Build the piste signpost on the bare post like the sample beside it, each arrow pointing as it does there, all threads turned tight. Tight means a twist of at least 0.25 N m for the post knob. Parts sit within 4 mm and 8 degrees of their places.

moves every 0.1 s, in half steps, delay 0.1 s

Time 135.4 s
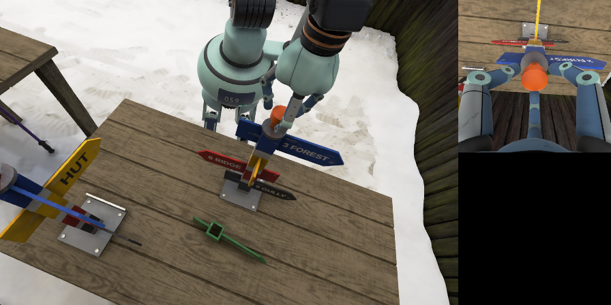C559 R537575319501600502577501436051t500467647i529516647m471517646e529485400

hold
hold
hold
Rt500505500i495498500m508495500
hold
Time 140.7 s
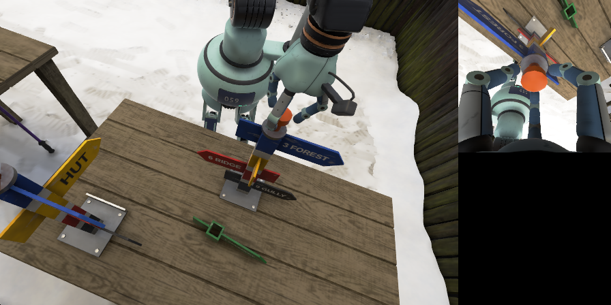C559 R537576319500600501400500501051t500467646i528517646m471517646e529485400

R500500500499392498500
R500500500499394498500
R500500500500392500500
R500500500500394500500
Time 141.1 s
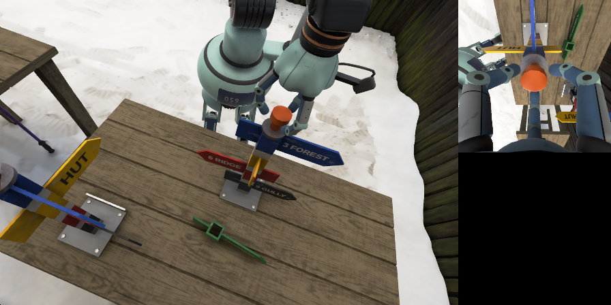C559 R537576319501600502430502428051t500467646i528517646m471517646e529485399

R500500500499392498500
R500500500499392498500
R500500500500394500500
R500500500500394500500
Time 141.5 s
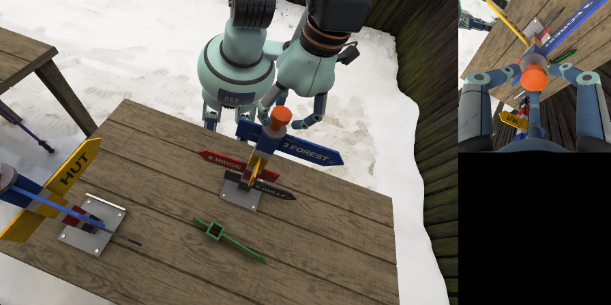C559 R537576319500600502504501400051t500467646i528517646m471517646e528485400

R500500500499392498500
R500500500499394498500
R500500500500394500500
R500500500500392500500
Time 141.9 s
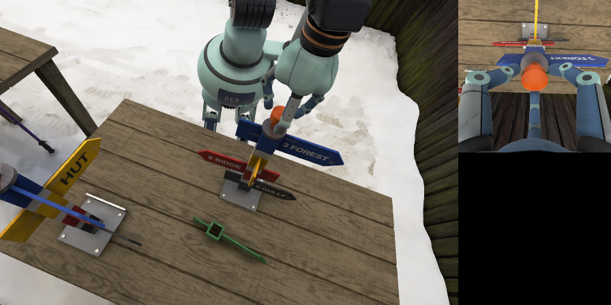C559 R537576319501600501575500434051t500467646i528517646m471517646e528485400

R500500500500392500500
R500500500500394500500
R500500500499392498500
R500500500499390498500
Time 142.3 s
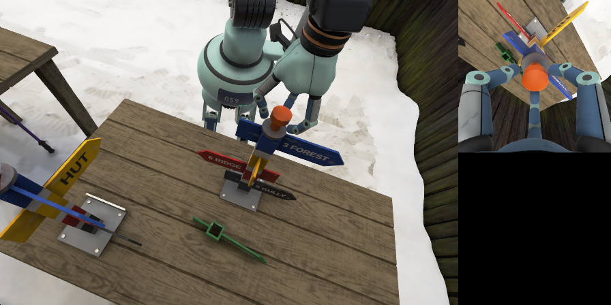C559 R537576319500600502600500508051t500467646i528517646m471517646e529485400

R500500500500394500500
R500500500500392500500
R500500500499396498500
R500500500499408498500
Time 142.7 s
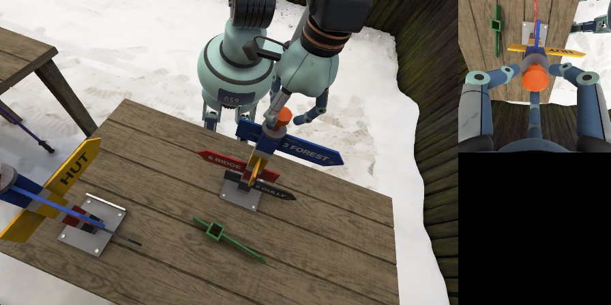C559 R537576319500600502561499579051t500467646i528517646m471517646e529485399

R500500500500426500500
R500500500500456500500
hold
hold
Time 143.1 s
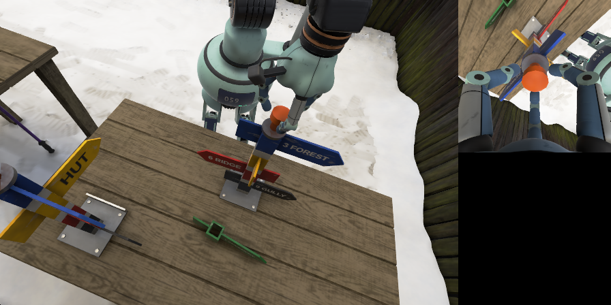C559 R537576319500600502511498599051t500467646i528517646m471517646e529485399

hold
Rt500509500i492495500m508495500
Rt500507498i491494497m510494497
R500500500500502500500t500502500i498498500m503498500
R500500500500508500500t500500501i501501501m499501501
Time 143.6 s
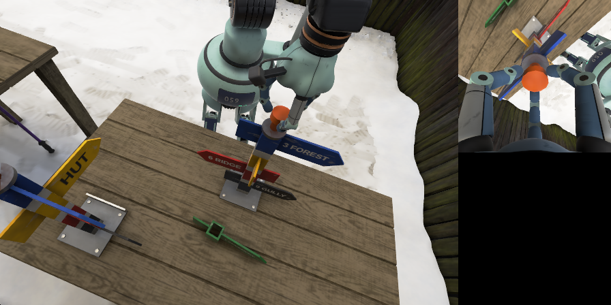C559 R537576319500600502511498599039t500473645i524514646m476514646e528485400

R499498498500532500500t500511497i485492494m515492494
R500500500501562502500t500524490i470483483m530483483
R500500500501586502500t500530483i462479472m537477472
R500500500500598500500t500528484i463480474m535478474
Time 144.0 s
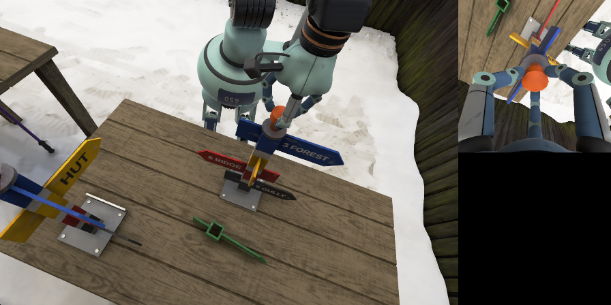C559 R537576319500600502535498594036t500475646i523512646m478514646e529485399

R500500500500606500500t500527485i464482475m534478475
R502498499501610502500t500526486i464482476m533478476
R502498499501608502500
R502498499501608502500
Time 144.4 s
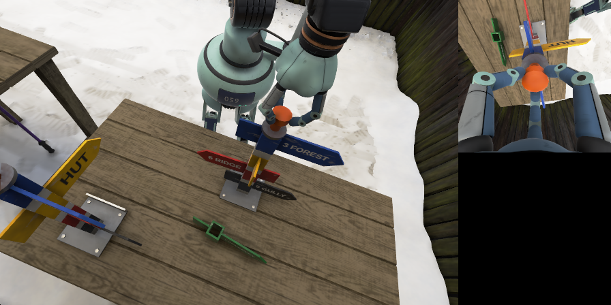C559 R537576319500600502595499533035t500475645i523512646m479514645e529485399

R501498497501608502500
R501498497500608500500
R501498497498606501500
R501498497501608502500
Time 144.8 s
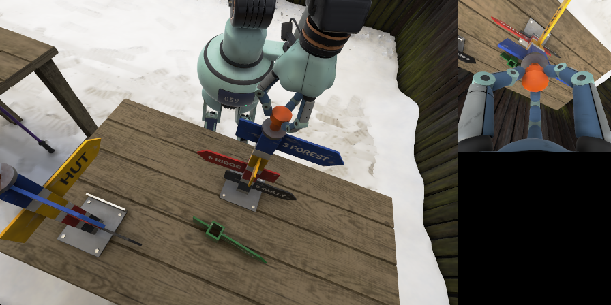C559 R537576319501600502593500463035t500475645i523511646m479514645e529485399

R501498497501606502500i463484476
R501498497501606502500
R501498497501608502500
R499498498500608500500
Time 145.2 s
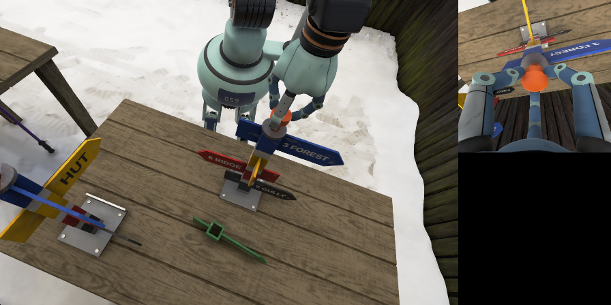C559 R537576319500600502537502407035t500475645i523511645m478513645e529485399

R499498498500608500500
R499498498501608502500
R499498498501608502500
R499498498501606502500
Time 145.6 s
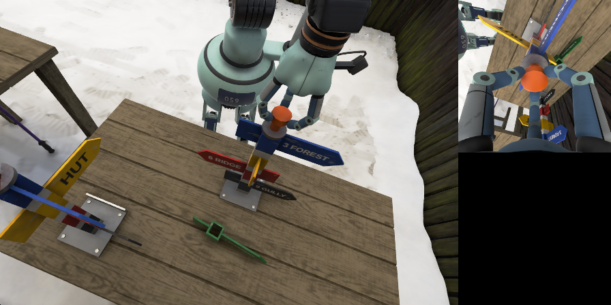C559 R538576319500600502457502410035t500475645i522512645m478513645e529485400

R499498498501606502500
R499498498501608502500
R499498498500606500500
R499498498500608500500
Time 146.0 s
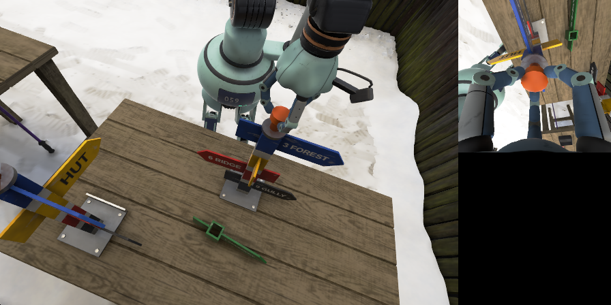C559 R538576319500600502405501468035t500475645i522512645m477513646e529485399

R499498498501610502500
R500498500501610502500
R500498500500606500500
R500498500500606500500
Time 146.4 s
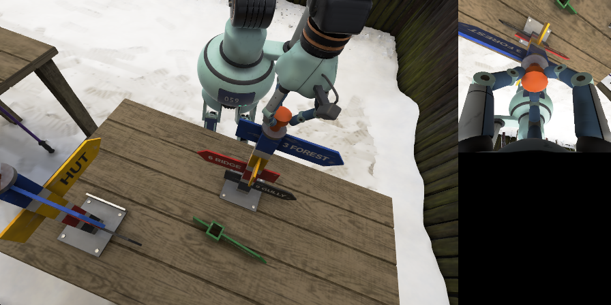C559 R537576319500600502412499547035t500475645i522512645m477513646e529485399

R500498500501594502500i466484476m534479476
R500498500501578502500
R500498500500546500500
hold
